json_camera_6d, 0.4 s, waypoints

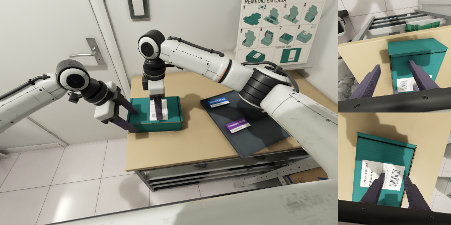R -42 -5 532, 1 69 73, 11 72 -68, 52. L -141 33 519, 35 48 81, -14 -82 55, 76. Base. Head -8 52. Camera 1352, 0 -62 -79
{"right": {"position": [-0.042, -0.005, 0.532], "rotation": [0.994, -0.090, 0.068, 0.112, 0.722, -0.682], "gripper": 0.052}, "left": {"position": [-0.141, 0.033, 0.519], "rotation": [-0.926, 0.307, 0.219, -0.144, -0.824, 0.547], "gripper": 0.076}, "base": [0.000, 0.000, 0.000], "head": [-0.140, 0.909]}

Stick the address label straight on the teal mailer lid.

{"right": {"position": [-0.042, -0.006, 0.548], "rotation": [0.998, -0.044, 0.038, 0.058, 0.788, -0.613], "gripper": 0.052}, "left": {"position": [-0.141, 0.034, 0.520], "rotation": [-0.926, 0.309, 0.217, -0.144, -0.821, 0.553], "gripper": 0.076}, "base": [0.000, 0.000, 0.000], "head": [-0.142, 0.908]}
